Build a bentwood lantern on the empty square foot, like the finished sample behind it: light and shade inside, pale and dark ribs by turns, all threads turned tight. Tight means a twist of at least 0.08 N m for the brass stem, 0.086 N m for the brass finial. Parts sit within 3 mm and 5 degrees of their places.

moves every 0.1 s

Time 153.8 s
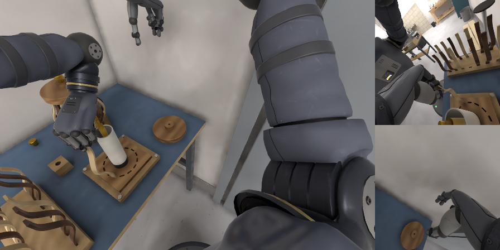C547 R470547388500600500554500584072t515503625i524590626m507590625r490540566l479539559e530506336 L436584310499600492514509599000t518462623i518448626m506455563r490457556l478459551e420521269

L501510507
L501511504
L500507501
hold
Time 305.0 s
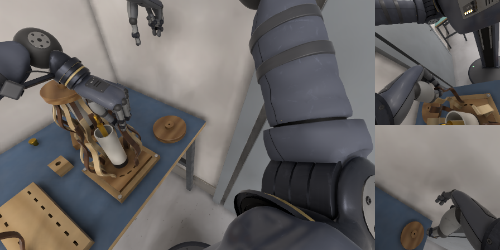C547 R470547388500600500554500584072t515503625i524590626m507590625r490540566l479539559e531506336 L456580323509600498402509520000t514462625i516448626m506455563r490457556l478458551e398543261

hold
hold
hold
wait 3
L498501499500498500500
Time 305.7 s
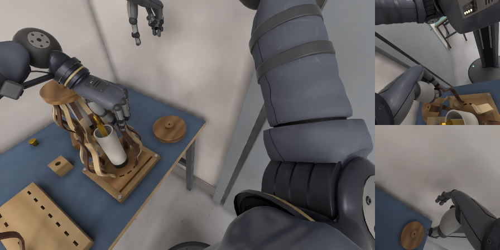C547 R470547388500600500554500584072t515503625i524590626m507590625r490540566l479539559e530506336 L456580323508600498402509520000t514462625i516448626m506455563r490457556l478458551e398543261

L495503499500496500500
L495503499500495500500t507479491
L496503499500496500500
L497503500500498500500
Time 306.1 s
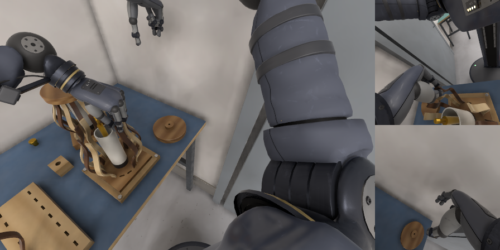C547 R470547388500600500554500584072t515503625i524590626m507590625r490540566l479539559e531506336 L454581323509600499401509514000t514462625i516448626m506455563r490457556l478458551e396543259

L499504500
L500505500
L500505500
L500504500
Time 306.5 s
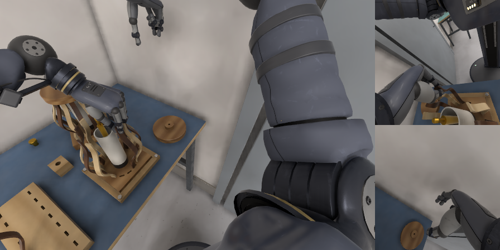C547 R470547388500600500554500584072t515503625i524590626m507590625r490540566l479539559e530506336 L454583323509600499401509513000t515461624i516448626m506455563r490457556l478458551e395544259

L500504500
hold
hold
L500499500
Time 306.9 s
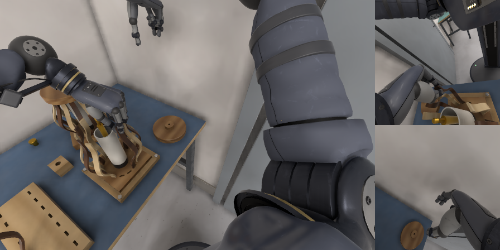C547 R470547388500600500554500584072t515503625i524590626m507590625r490540566l479539559e530506336 L454583323509600499401509513000t515461624i516447626m506455563r490457556l478458551e395544259

L501494499
L504493498
L507494498
L506496498
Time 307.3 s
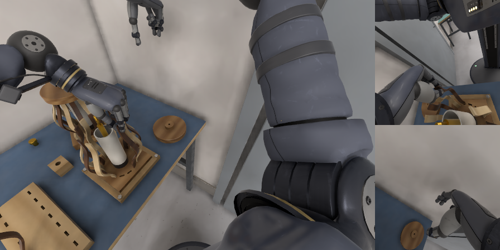C547 R470547388500600500554500584072t515503625i524590626m507590625r490540566l479539559e530506336 L456580322509600499401509514000t516461624i516447626m506455563r490457556l478458551e396543259

L502498499
hold
hold
hold
hold
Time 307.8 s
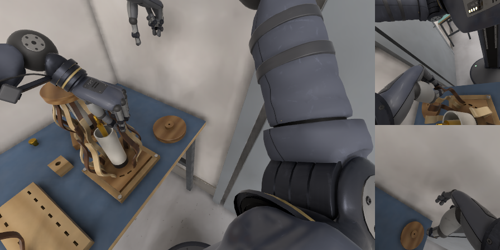C547 R470547388500600500554500584072t515503625i524590626m507590625r490540566l479539559e531506336 L456580322509600499401509514000t516461624i516447626m506455563r490457556l478458551e396543259

hold
L499502501500505500500
L497503502500510500500
L497504503500511500500
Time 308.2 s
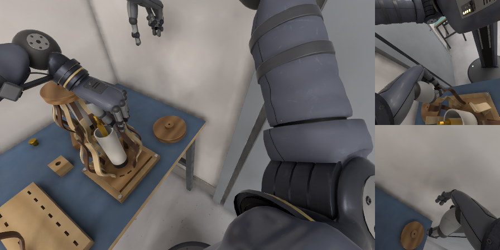C547 R470547388500600500554500584072t515503625i524590626m507590625r490540566l479539559e531506336 L455581323509600498403509523000t516461624i516447626m506455563r490457556l478458551e398544261

L498503502500509500500
L499503501500505500500t504480492
L500503500e502497501
L500505500e500497499
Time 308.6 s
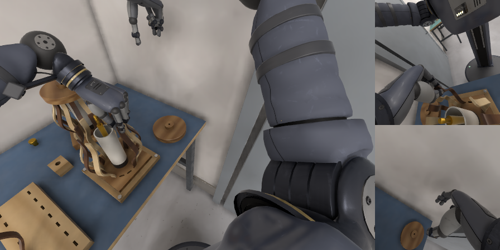C547 R470546388500600500554500584072t515503625i524590626m507590625r490540566l479539559e530506336 L455582323508600498405509529000t515461624i516447626m506455563r490457556l478458551e400544263

L500505500e500503501
Le500503501
L499505500
hold
hold
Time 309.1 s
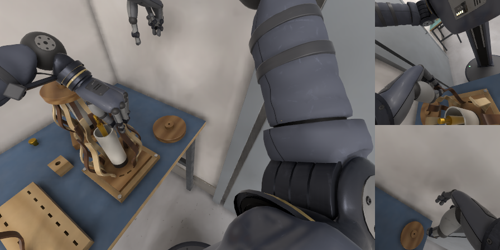C547 R470546388500600500554500584072t515503625i524590626m507590625r490540566l479539559e530506336 L455582324509600498405509529000t515461624i516447626m506455563r490457556l478458551e400544263

hold
L500501500
L500498500
L502496500
L504493499
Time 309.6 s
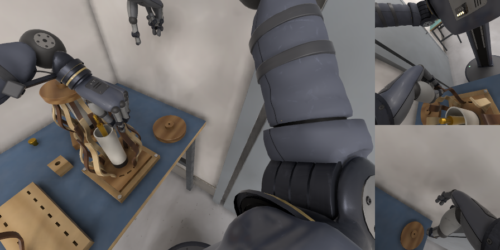C547 R470546388500600500554500584072t515503625i524590626m507590625r490540566l479539559e531506336 L455581323508600497405509529000t515461624i516447626m506455563r490457556l478458551e400544263

L505494498
L505496497
hold
hold
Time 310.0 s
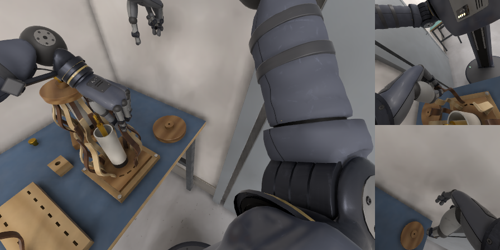C547 R470546388500600500554500584072t515503625i524590626m507590625r490540566l479539559e530506336 L457580323508600498405509529000t515461624i516447626m506455563r490457556l478458551e400543263

hold
L500500500
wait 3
L497501500
L495503501
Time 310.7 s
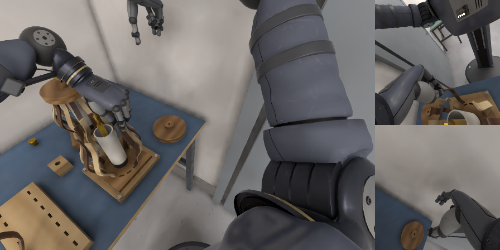C547 R470546388500600500554500584072t515503625i524590626m507590625r490540566l479539559e530506336 L456580323508600497405509529000t515461624i516447626m506455563r490457556l478458551e400543263

L494503501500499500500
L496503500
L498503500
L499503500
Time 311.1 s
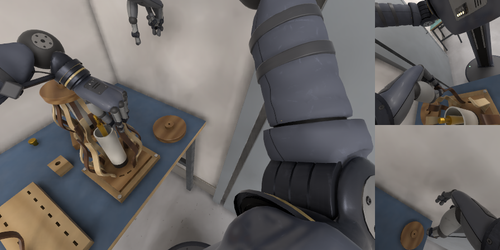C547 R470546388500600500554500584072t515503625i524590626m507590625r490540566l479539559e530506336 L454582323509600498404509528000t515461624i516447626m506455563r490457556l478458551e399544263

L500504500
L500506500
hold
hold
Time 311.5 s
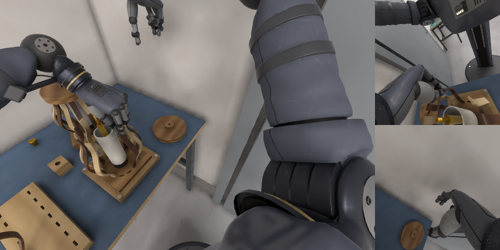C547 R470546388500600500554500584072t515503625i524590626m507590625r490540566l479539559e530506336 L454583323509600497404509528000t515461624i516447626m506455563r490457556l478458551e399545263

hold
L499504500
L497508501t503481493i504521491
L497510501
L499510500
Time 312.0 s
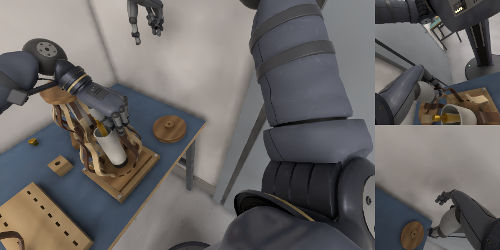C547 R470546388500600500554500584072t515503625i524590626m507590625r490540566l479539559e530506336 L453586324508600498404509528000t515461624i516447626m506455563r490457556l478458551e399547263

L500506500
L500502500
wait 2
Lt503485495i503516494
Lt501495498i501505498
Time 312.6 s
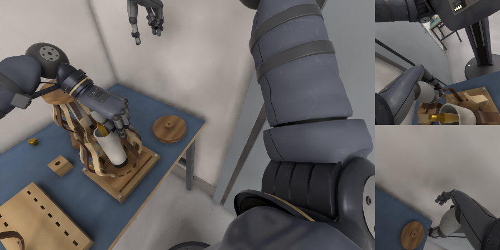C547 R470546388500600500554500584072t515503625i524590626m507590625r490540566l479539559e530506336 L453588324509600498404509528000t515461624i517447626m506455563r490457556l478458551e399548263

Lt500501500i499499500
Lt499502500i498498500
Lt500503500i499497500
L500498500t500504500i500497500
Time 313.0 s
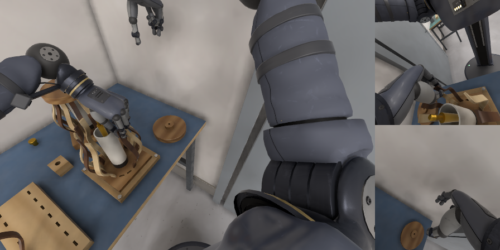C547 R470546388500600500554500584072t515503625i524590626m507590625r490540566l479539559e530506336 L453588324508600498404509528000t515464625i516445626m506455563r490457556l478458551e399548263

L500487500t500510500i499489499m500501505r500502504l501502502e501490500
L500476499t500507500m500501504r500501504l500501503e502484501
L499471495500498500500t500504500i499493500m500501507r500502507l501502506e498482497
L495473490500495500500m500500504
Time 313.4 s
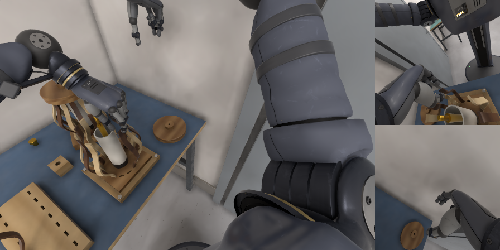C547 R470547388500600500554500584072t515503625i524590626m507590625r490540566l479539559e530506336 L453580323508600498404509527011t515472624i515435625m507456568r490459560l478460554e399543262

L487481478500488500500m500499504r500500503l500500502
L479490465499482500500m500500502r500500502l500500502
L474494456499478500500m500500502r500500502e457495443
L474496453499477500500m500500502l501501502e461493436
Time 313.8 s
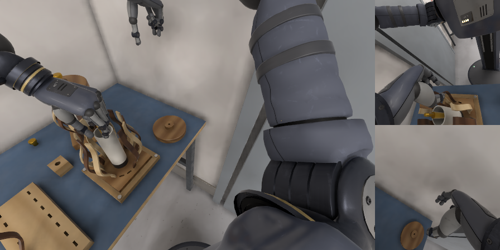C547 R470546388500600500554500584072t515503625i524590626m507590625r490540566l479539559e530506335 L447574312508600499401508507012t515472625i515434626m507456571r490459564l478460558e384539244

L475496452499476500500m500500502r500500502e467495431
L476497452499475499500l500500501e474497428
L475498453499475499500m499500501
L474499453500476500500
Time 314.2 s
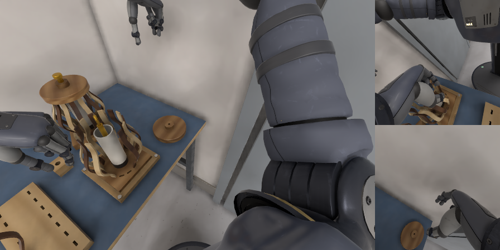C547 R470546388500600500554500584072t515503625i524590626m507590625r490540566l479539559e530506336 L434573289509600501406509466011t515472625i515434626m506456573r490459566l479461559e372538213

L474501452500476500500m500500501
L475502452500476500500
L476502453500476500500e511511424
L477502455500476501500e518512428
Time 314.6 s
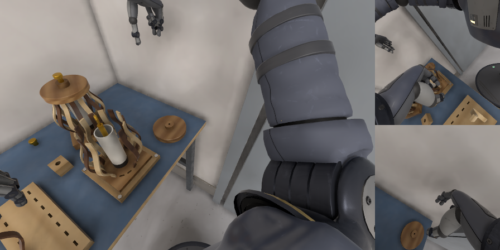C547 R470546388500600500554500584072t515503625i524590626m507590625r490540566l479539559e531506336 L423573268507600506425509434011t515472625i515434626m506456574r490459566l479461560e373542179

L480504458500478501500
L483507464500481500500
L489514475499487500500
L494522486499493501500
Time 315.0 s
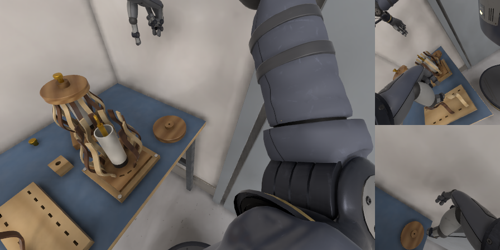C547 R470546388500600500554500584072t515503625i524590626m507590625r490540566l479539559e530506336 L415577253505600508447509416011t515472625i515434626m507456574r490459566l479461560e382550156

L497524495499497501500
L499522499500499500500
L500517500
L500512500
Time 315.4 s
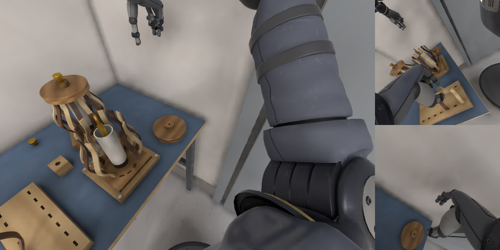C547 R470546388500600500554500584072t515503625i524590626m507590625r490540566l479539559e530506336 L414587252504600508449509414011t515472625i515434626m507456574r490459566l479461560e385552151

hold
L500501500
hold
hold
Lt500495500i500506500
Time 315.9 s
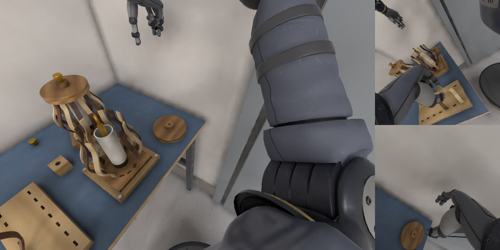C547 R470546388500600500554500584072t515503625i524590626m507590625r490540566l479539559e530506336 L414588252504600508449509414011t515472625i515434626m507456574r490459566l479461560e385552151

Li501507500
Lt500495500i501508500
Lt500495500i501508500
Lt500495500i501507500
